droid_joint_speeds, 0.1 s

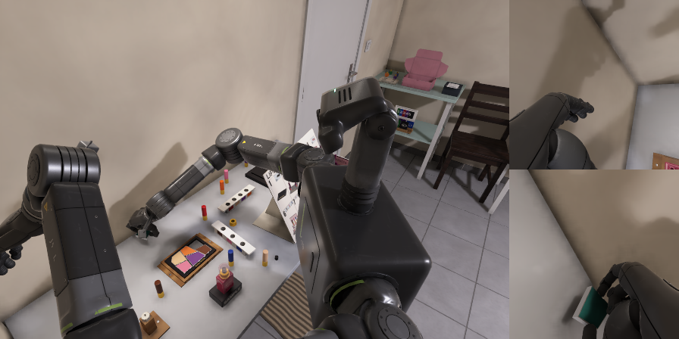R joints 77 47 -104 82 39 -57 73, 576 -350 893, -2 -18 -98, 96 -29 3, 24, tips 16 20 106, 17 73 108, 6 45 63, -10 41 57, -22 41 52. L joints 106 20 -72 79 68 -96 54, 559 71 1297, 0 0 -100, -100 0 0, 96, tips 15 12 123, 21 -106 124, 4 -106 125, -13 -107 122, -28 -104 102. Torso joints 385. Base. Camera 210 424 1732, -4 -81 -58, -100 4 1

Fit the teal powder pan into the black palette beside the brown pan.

[0.00, 0.32, 0.23, 0.57, 0.12, -0.61, 1.17, 0.91, 0.000, 0.000, 0.000, 0.000, 0.000, 0.000, 0.000, 0.000, 0.000, 0.000, 0.000, 0.000, 0.000, 0.000, 0.000, 0.00, 0.00, 0.00, -0.01, 0.00, 0.00, -0.01, 0.00, 0.000, 0.000, 0.000, 0.000, 0.000, 0.000, 0.000, 0.000, 0.000, 0.000, 0.000, 0.000, 0.000, 0.000, 0.000, -0.002, 0.000, 0.000, 0.00]
